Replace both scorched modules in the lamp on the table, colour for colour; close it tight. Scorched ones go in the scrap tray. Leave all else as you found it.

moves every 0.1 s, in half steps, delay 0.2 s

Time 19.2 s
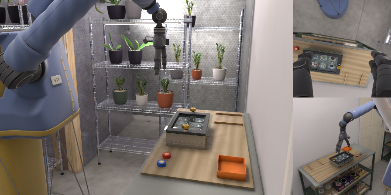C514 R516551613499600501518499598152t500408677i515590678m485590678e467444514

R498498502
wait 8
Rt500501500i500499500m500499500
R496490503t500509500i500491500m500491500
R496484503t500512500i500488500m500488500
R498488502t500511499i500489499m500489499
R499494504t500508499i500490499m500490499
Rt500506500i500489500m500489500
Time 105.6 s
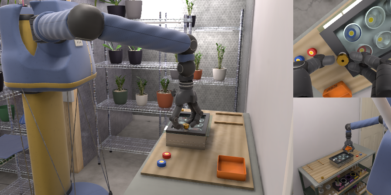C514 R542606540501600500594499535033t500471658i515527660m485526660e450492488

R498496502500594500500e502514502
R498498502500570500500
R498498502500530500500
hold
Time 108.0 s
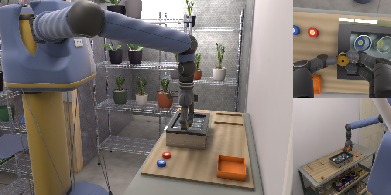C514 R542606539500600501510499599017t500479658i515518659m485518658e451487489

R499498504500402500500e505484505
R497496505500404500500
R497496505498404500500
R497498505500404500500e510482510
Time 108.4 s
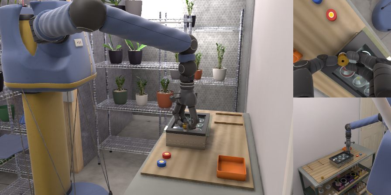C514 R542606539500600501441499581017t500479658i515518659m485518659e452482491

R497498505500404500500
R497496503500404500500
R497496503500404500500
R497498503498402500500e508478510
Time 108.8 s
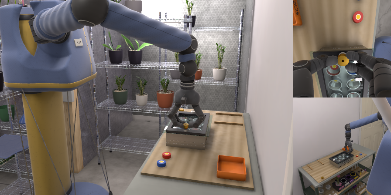C514 R542606540499600501402499522017t500479658i515518659m485518659e453478492

R497498503498402500500
R497498503500404500500
R496498501500404500500e506480509
R496498501500404500500
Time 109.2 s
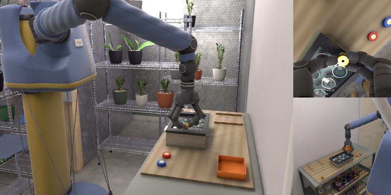C514 R542606540499600500413499450017t500479658i515518659m485518658e455473494

R496496501500406500500
R496498501500404500500e507478511
R498498500500404500500
R498498500500404500500
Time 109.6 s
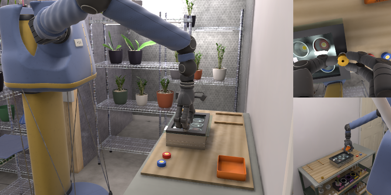C514 R542606540500600499469499405017t500479658i515518659m485518658e456467497

R498494500500426500500
R498488500500466500500
R498488500500492500500e499508496
Re499512494
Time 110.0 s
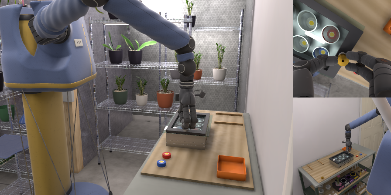C514 R542605540500600499520499402017t500479658i515518659m485518659e456463498

hold
hold
hold
hold
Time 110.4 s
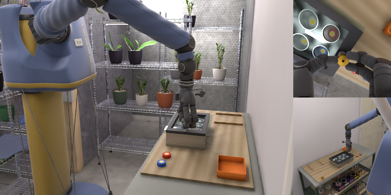C514 R542604540500600499521499402017t500479658i515518659m485518659e456464498

hold
R498494502
hold
hold
hold
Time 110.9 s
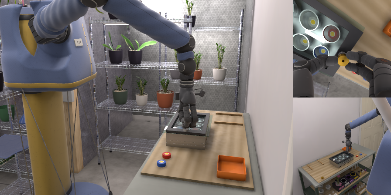C514 R542604540500600499520499402017t500479658i515518659m485518659e456464498

R498484502500502500500e496516493
R498470509500506500500e491526486
R498470535500522500500
R499478568500538500500
R499490595498552500500
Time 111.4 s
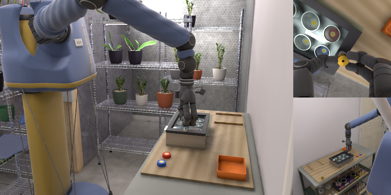C514 R542600541500600500516500401017t500479658i515518659m485519659e455466496

R500498609498562500500e550506538
R501502613500570500500e553504543
R498502611502572500500e550512542
R498502607502574500500
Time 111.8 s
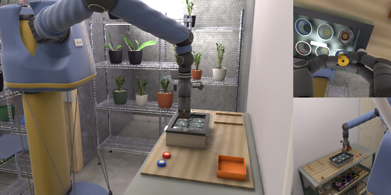C514 R542599562500600499474499403017t500479658i515518659m485519659e465467504

R499502607500574500500
R498502607500574500500
R498502609500574498500
R498502607500574498500e551530552
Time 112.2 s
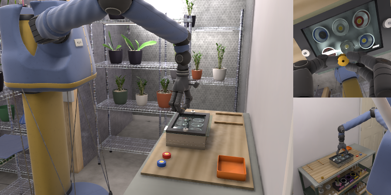C514 R542601589499600500422499438017t500479658i515518659m485519659e476472514

R500502609502572500500e550524556
R499502613502572500500e552512568
R498504611502568500500e551514573
R498520599502560500500e545532564
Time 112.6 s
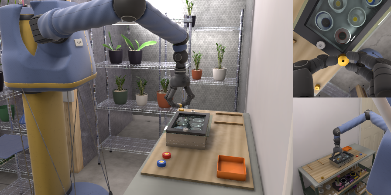C514 R542602609499600500402499482017t500479658i515518659m485519659e488476528

R498544582500552500500
R499568551500534498500t500508497i500494497m500494498
R499588523
R497584505
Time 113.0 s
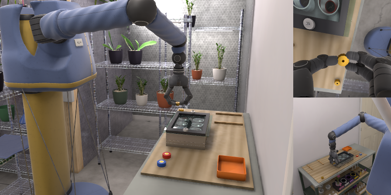C514 R542609630499600500403499524017t500479658i515518659m485519659e497485541

R498564500
R498540500
R498526500e502518500
R500512502e502508500
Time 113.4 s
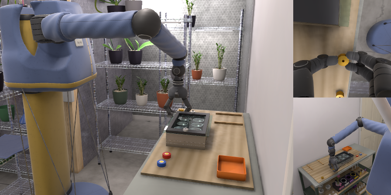C514 R542626631499600500404499527017t500480658i515519659m485519659e499495542

Re500506500
hold
hold
hold
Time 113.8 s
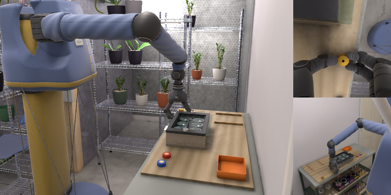C514 R542628631500600500404500526016t500480658i515519659m485519659e499496543

hold
hold
R498500500
hold
hold
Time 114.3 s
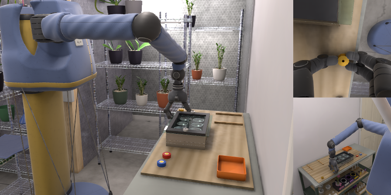C514 R542628630500600500404500526016t500480658i515519659m485519659e499496542

Rt500506497
Rt500503499i500498499m500498499
Rt500499500i500501500m500501500
Rt500498500i500502500m500502500
Rt500497500i500503500m500503500
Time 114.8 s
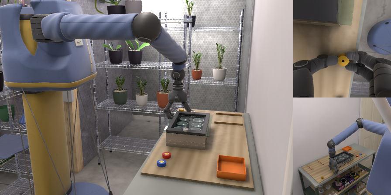C514 R542628630500600500404500526018t500479658i515519659m485519659e499496542

Rt500496500i500504500m500504500
Rt500494500i500506500m500507500
Rt500496500m500505501
hold
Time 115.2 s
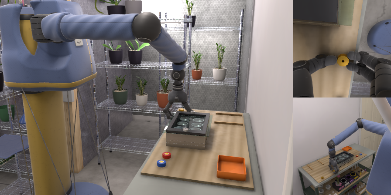C514 R542629630500600500404500526027t500474658i515524659m485524659e499496542

Ri500501501
R498496502
R498484502
R498464502
R498438502
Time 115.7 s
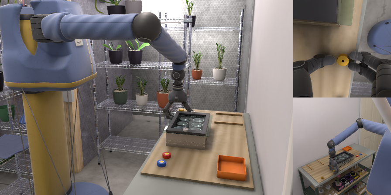C514 R542628630500600500404500526033t500472658i515527660m485527660e499496542

R498414502e492446490
R506404488e486436483
R514404472e480438476
R531426448e479430480
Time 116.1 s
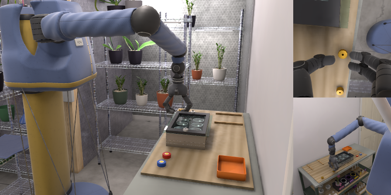C514 R542611629500600500404500526033t500472658i515527660m485527660e496485539

R546456424e476440477
R552474414e475466469
R550480415e479488472
R542484431e485496477
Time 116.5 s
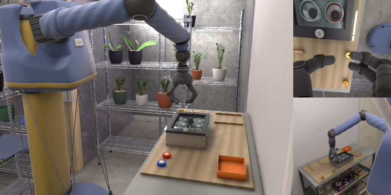C514 R550600616500600500404500526033t500472658i515527660m485527660e491472533

R528488453e491498486
R515492474
hold
R498496502
